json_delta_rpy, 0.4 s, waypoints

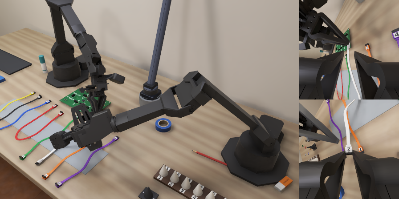R 252 -58 86, 42 40 -82, -28 -80 -53, 13. L 300 -39 92, -67 -57 -47, 12 54 -83, 20. Camera 746 527 691, -65 -47 -59, -58 82 0

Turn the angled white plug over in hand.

{"right": {"position": {"x": 14.2, "y": 11.7, "z": 8.5}, "rotation": {"roll": -0.3, "pitch": 0.9, "yaw": 0.0}, "grip": 0.05}, "left": {"position": {"x": 0.0, "y": 0.0, "z": 0.2}}}
